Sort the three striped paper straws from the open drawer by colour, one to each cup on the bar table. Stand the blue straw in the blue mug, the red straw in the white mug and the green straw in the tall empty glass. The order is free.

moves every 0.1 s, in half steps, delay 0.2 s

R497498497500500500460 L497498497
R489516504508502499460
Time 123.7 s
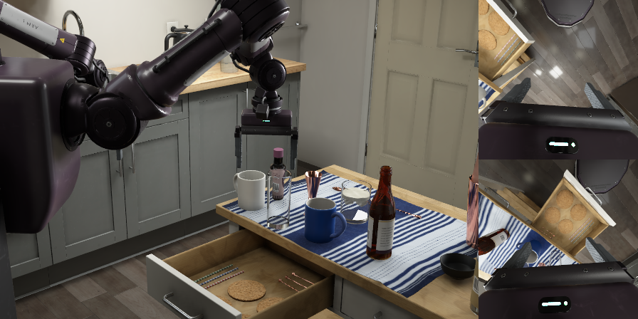C520 R514626587500600500400500508110e503529516 L408635628500600500400500508110e353530580

R475544512518504498460
R464566520526504496500
R458578526532506496460
R451582530536508495460e531556486
R448582529537508492460e527554498
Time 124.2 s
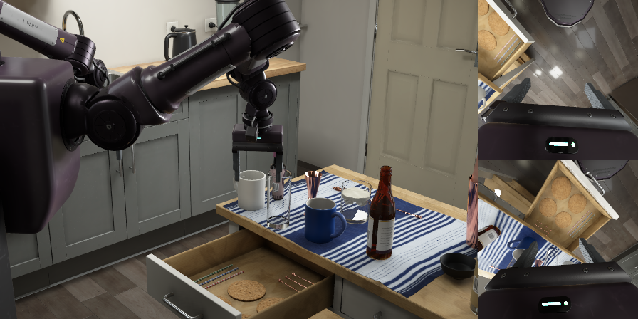C520 R508637591502599514401500510076e508536513 L408635628500600500400500508110e353530580

R450580526537510492460e527562504
R449578525536510493472e527576512
R450576522534512489500e528592514
R452572521532516488500e524614511
R455564516529520487500
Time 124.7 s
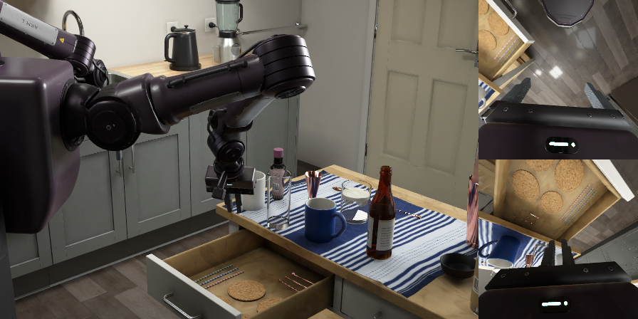C520 R495660600511588545402502520012e515552512 L408635628500600500400500508110e353530580

R455556510527522485500
R459544503520526485500
R467528494514532485500
R473514488504534486500
R479504486494534489500
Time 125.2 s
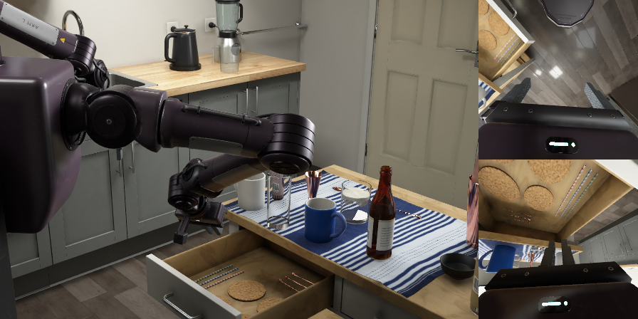C520 R484675603532573560409507541012e518586512 L408635628500600500400500508110e353530580

R481498500492532494500
R490500507488528502500
R502502512483524507500
R515504514479520513500
R520502523479516519500
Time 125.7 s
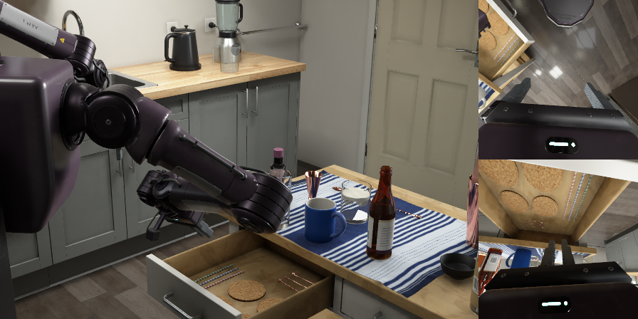C520 R479676604551575542425515565012e508614511 L408635628500600500400500508110e353530580

R522506531479514526500
R524506536481510527500
R525508540482506529500
R526512542482506531500
R523520541485508532500
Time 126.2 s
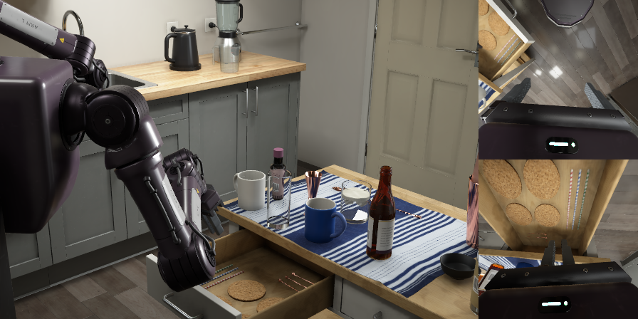C520 R486678611536591519431513571012e473644510 L408635628500600500400500508110e354530580

R523530539487508531500
R522552537486508530500
R521572533489506526500
R514582523493506519500
R508580512497504509500
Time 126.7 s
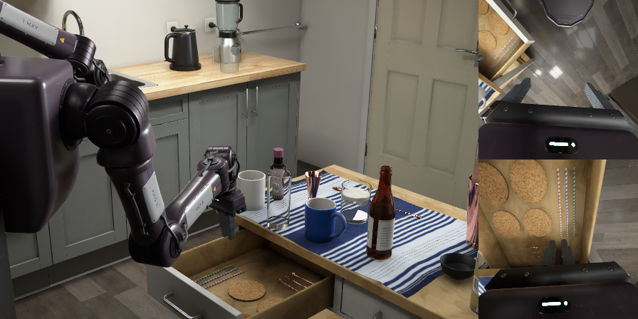C520 R493689622507600503433503574012e456646535 L408635628500600500400500508110e354530580

R506562505499502503500
R502542499 L497498497
R499520498
hold
R502498499
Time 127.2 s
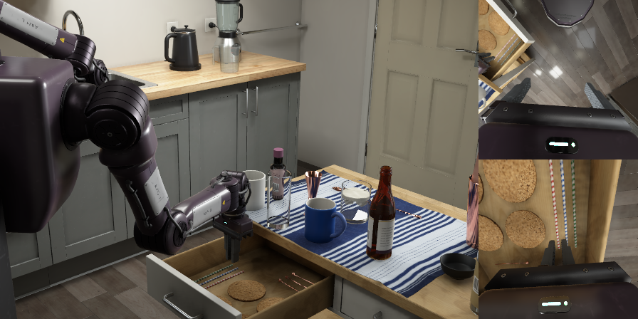C520 R495706625500600500435500576012e458643543 L408635628500600500400500508110e353530580

hold
hold
hold
hold
hold
